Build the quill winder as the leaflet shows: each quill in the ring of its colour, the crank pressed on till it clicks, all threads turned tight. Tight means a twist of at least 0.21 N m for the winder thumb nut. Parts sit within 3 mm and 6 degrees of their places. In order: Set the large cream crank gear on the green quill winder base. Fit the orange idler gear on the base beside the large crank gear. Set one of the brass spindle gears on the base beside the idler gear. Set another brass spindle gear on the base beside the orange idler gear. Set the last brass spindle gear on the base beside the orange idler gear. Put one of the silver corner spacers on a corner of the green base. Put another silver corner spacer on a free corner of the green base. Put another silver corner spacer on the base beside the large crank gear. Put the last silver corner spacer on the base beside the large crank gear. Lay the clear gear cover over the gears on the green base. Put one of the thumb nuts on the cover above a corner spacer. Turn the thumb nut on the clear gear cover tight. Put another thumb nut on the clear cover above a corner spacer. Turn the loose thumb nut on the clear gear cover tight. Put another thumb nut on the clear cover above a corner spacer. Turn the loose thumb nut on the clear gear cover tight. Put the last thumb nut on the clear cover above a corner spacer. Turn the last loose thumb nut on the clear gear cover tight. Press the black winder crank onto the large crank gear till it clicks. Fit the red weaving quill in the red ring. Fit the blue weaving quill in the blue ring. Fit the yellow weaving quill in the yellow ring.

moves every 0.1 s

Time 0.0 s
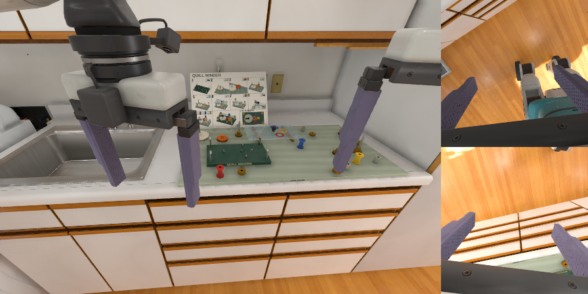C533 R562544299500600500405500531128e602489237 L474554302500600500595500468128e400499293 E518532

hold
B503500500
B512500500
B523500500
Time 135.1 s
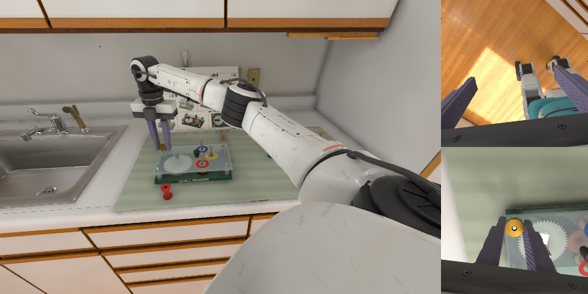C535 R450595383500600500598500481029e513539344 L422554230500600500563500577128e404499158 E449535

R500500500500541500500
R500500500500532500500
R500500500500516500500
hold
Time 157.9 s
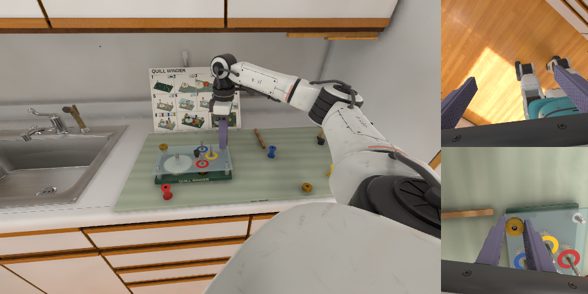C535 R504594388500600500483500401029e565541346 L422554230500600500563500577128e404498158 E449535

hold
hold
R500500500500500500513
hold
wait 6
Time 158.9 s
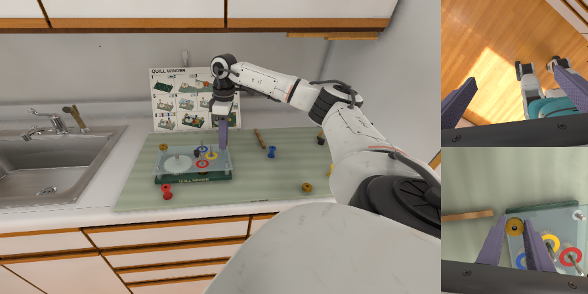C535 R504594388500600500481500402034e565541346 L422554230500600500563500577128e404498158 E449535

hold
hold
R500500500500496500500
R500500500500478500500
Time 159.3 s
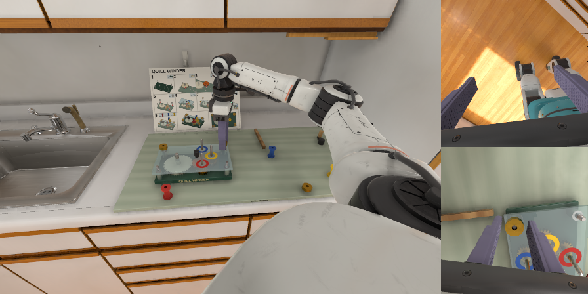C535 R504594388500600500483500401042e565541346 L422554230500600500563500577128e404498158 E449535

R500500500500459500500
R500500500500450500500
R500500500500448500500
R500500500500448500500e502497499 Le500500500
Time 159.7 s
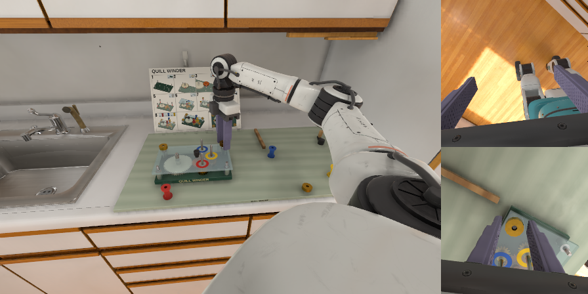C535 R504594388500600500542500409042e565541346 L422554230500600500563500577128e404498158 E449535

R500500500500449500500
R500499500500449500500
R500500500500448500500
R500500500500448500500
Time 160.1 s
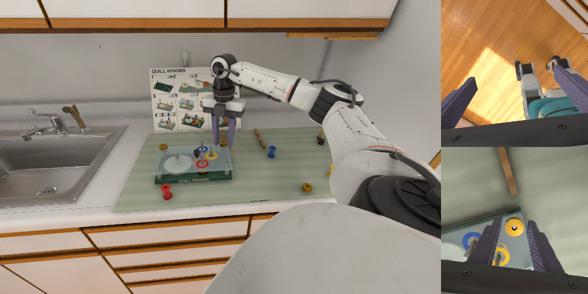C535 R504594388500600500594500465042e565540346 L422554230500600500563500577128e404498158 E449535

R500500500500449500500
R500500500500449500500
R500500500500448500500
R500500500500448500500
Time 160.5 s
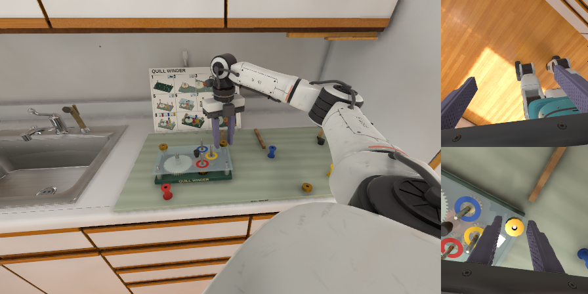C535 R504594388500600500591500541042e565541346 L422554230500600500563500577128e404498158 E449535

R500500500500448500500e501497500 Le500500500
R500500500500449500500
R500500500499449500500
R500500500499448500500
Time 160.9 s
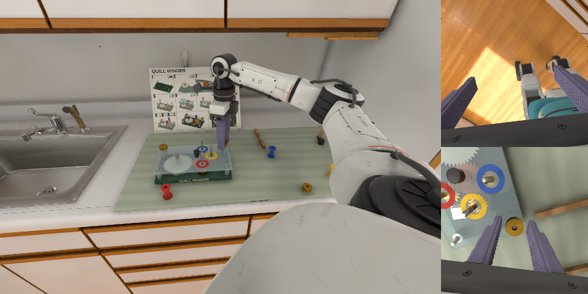C535 R504594388500600500526500597042e565540346 L422554231500600500563500577128e404498158 E449535

R500500500500448500500
R500500500500449500500
R500500500500449500500
R500500500500448500500
